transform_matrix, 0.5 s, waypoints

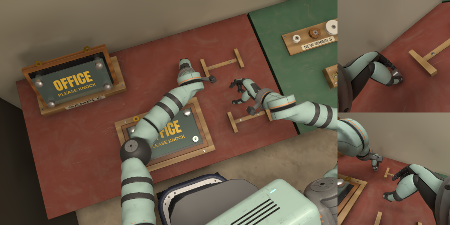R 455 -185 127, 10 49 -87, 98 -21 0, 27, tips 12 12 105, 13 66 105, 6 37 62. L 615 -86 18, 1 -17 -99, -100 -3 0, 11, tips 14 -23 104, 13 -54 105, 5 -38 54. Base. Camera 235 139 1163, 21 -9 -97, -32 -95 2
right matrix: 0.183 0.978 0.100 0.455 0.849 -0.208 0.486 -0.185 0.496 -0.004 -0.868 0.127; gripper: 0.027; thumb: 0.012 0.012 0.105; index: 0.013 0.066 0.105; middle: 0.006 0.037 0.062
left matrix: 0.025 -1.000 0.006 0.615 -0.985 -0.026 -0.172 -0.086 0.172 -0.002 -0.985 0.018; gripper: 0.011; thumb: 0.014 -0.023 0.104; index: 0.013 -0.054 0.105; middle: 0.005 -0.038 0.054
base: 0.000 0.000 0.000

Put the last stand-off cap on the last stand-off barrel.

right gripper: 0.033; thumb: 0.012 0.008 0.105; index: 0.013 0.070 0.105
left matrix: 0.025 -1.000 0.006 0.616 -0.985 -0.026 -0.172 -0.086 0.172 -0.002 -0.985 0.019; gripper: 0.008; index: 0.013 -0.053 0.105
